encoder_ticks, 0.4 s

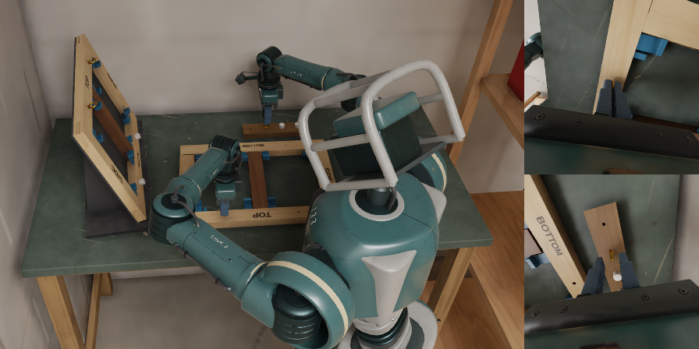R joints 88 45 -94 43 -87 85 -44, 582 -466 62, 0 0 -100, 66 -75 1, 24. L joints 92 -2 -101 75 -85 80 118, 449 -81 48, 0 0 -100, 66 -75 0, 3. Torso joints 388. Base. Camera -212 761 1149, 40 -62 -67, -82 -57 4
3051,2561,974,2537,1059,3015,1552,24,3093,2028,894,2904,1076,2953,3391,3,388,0,0,2048

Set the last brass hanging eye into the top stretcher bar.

3029,2558,975,2531,1060,2993,1549,24,3088,2029,898,2905,1069,2954,3162,0,388,0,0,2048
